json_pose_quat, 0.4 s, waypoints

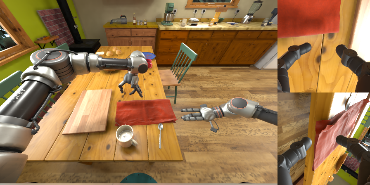R 427 -284 797, 10 83 -55, -27 56 79, 39, tips 0 -29 145, 23 102 129, 0 28 146, -23 102 129. L 582 82 868, -11 33 -94, -4 94 34, 40, tips 0 29 145, 23 -103 129, 0 -28 146, -23 -103 129. Base. Head 0 45. Camera 132 0 1315, 71 0 -71, 0 -100 0
{"right": {"position": [0.427, -0.284, 0.797], "rotation": [0.107, -0.098, 0.876, 0.461], "gripper": 0.039, "thumb": [0.000, -0.029, 0.145], "index": [0.023, 0.102, 0.129], "middle": [0.000, 0.028, 0.146], "ring": [-0.023, 0.102, 0.129]}, "left": {"position": [0.582, 0.082, 0.868], "rotation": [0.050, 0.031, -0.984, -0.169], "gripper": 0.040, "thumb": [0.000, 0.029, 0.145], "index": [0.023, -0.103, 0.129], "middle": [0.000, -0.028, 0.146], "ring": [-0.023, -0.103, 0.129]}, "base": [0.000, 0.000, 0.000], "head": [0.001, 0.784]}

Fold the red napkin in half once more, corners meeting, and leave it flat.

{"right": {"position": [0.424, -0.286, 0.783], "rotation": [0.118, 0.027, 0.852, 0.509], "gripper": 0.040, "thumb": [0.000, -0.030, 0.145]}, "left": {"position": [0.596, 0.072, 0.869], "rotation": [0.033, 0.187, -0.960, -0.204], "thumb": [0.000, 0.030, 0.145]}}
